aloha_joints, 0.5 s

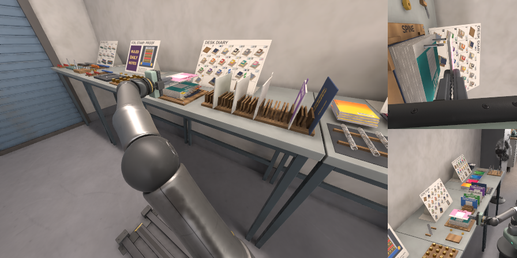R joints -57 36 -46 64 115 -60 1, 698 156 99, 73 -69 0, 0 0 100, 3. Torso joints 75. Base. Head -9 34. Camera 20 137 256, 82 -12 -56, -15 -99 0
[-0.995, 0.625, -0.801, 1.114, 2.002, -1.053, 0.009, 0.03, 0.075, 0.000, 0.000, 0.000, -0.151, 0.594]

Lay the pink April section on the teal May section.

[-1.008, 0.626, -0.806, 1.153, 1.982, -1.046, 0.050, 0.00, 0.075, 0.000, 0.000, 0.000, -0.151, 0.595]
